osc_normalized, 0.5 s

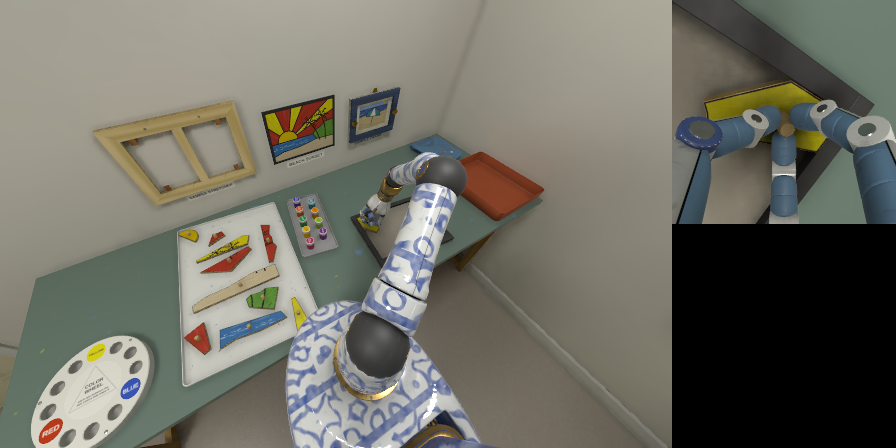R 492 -312 43, 14 25 -96, 99 -3 14, 8, tips 0 -11 146, 12 6 146, -11 6 146. Base. Head -29 51. Camera 6 114 801, 55 -31 -78, -48 -87 0

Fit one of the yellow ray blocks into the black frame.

[-0.001, -0.002, 0.109, 0.000, 0.000, 0.000, 0.71, 0.000, -0.087, 0.015, 0.078, 0.043, 0.021, -0.080, 0.048, 0.021, 0.000, 0.000, 0.000, 0.000, 0.000]
